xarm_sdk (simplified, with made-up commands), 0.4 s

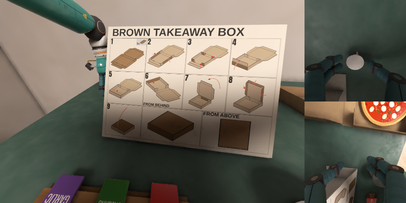R 338 -401 175, 1 0 -100, -100 1 -1, 54, tips 0 -36 145, 12 35 146, -12 35 146. L 627 165 32, -1 -11 -99, 99 -16 1, 59, tips 0 39 145, 12 -37 147, -12 -38 146. Base. Head -1 32. Camera 197 -1 243, 85 -1 -52, -1 -100 0
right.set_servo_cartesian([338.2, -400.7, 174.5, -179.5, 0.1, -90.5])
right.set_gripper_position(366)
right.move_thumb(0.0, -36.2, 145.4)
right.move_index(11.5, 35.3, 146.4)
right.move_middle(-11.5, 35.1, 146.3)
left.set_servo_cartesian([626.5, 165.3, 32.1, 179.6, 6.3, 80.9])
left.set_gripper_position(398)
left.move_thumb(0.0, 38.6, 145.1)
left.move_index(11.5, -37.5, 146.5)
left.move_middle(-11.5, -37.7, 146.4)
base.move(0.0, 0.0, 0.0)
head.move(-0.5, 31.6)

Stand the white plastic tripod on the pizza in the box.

right.set_servo_cartesian([338.2, -400.7, 174.4, -179.5, 0.1, -90.5])
right.set_gripper_position(368)
right.move_thumb(0.0, -36.5, 145.5)
right.move_index(11.5, 35.4, 146.3)
right.move_middle(-11.5, 35.1, 146.1)
left.set_servo_cartesian([626.7, 165.2, 32.4, 179.6, 6.3, 80.9])
left.set_gripper_position(310)
left.move_thumb(0.0, 32.3, 145.1)
left.move_index(11.5, -31.0, 146.5)
left.move_middle(-11.5, -31.2, 146.4)
base.move(0.0, -0.1, 0.0)
